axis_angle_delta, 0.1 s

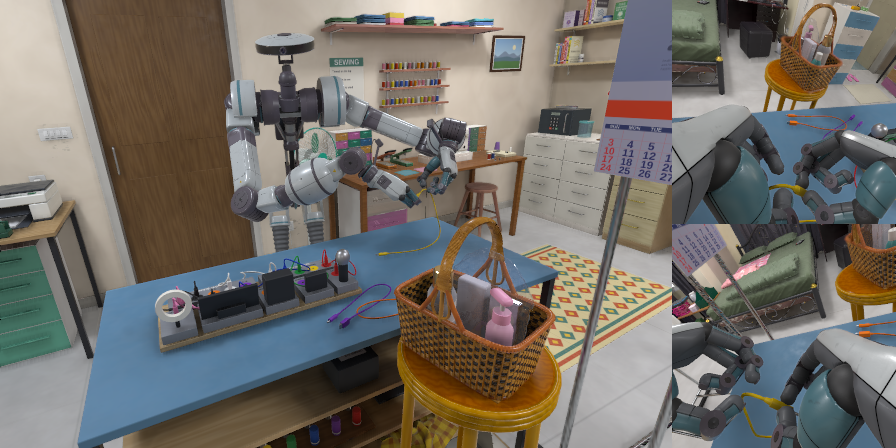R 635 361 191, -28 75 -60, 96 18 -22, 0, tips 24 45 133, 27 69 136, 9 55 79. L 633 395 223, -4 -66 -75, -96 -18 22, 9, tips 24 -37 133, 26 -79 135, 9 -54 93. Base. Camera 1792 -115 576, -92 16 -35, 19 98 -4

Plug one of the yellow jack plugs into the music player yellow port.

right position: 0.0 0.0 0.0; gripper: 0.1; thumb: 0.1 0.6 -0.2; index: 0.1 -0.7 -0.4; middle: 0.0 0.0 0.0
left position: -0.1 -0.5 -0.3; rotation: 0.25 -0.67 0.70 1.4; gripper: 0.9; thumb: 0.0 0.0 0.0; index: 0.0 -0.1 0.1; middle: 0.0 0.0 -0.1
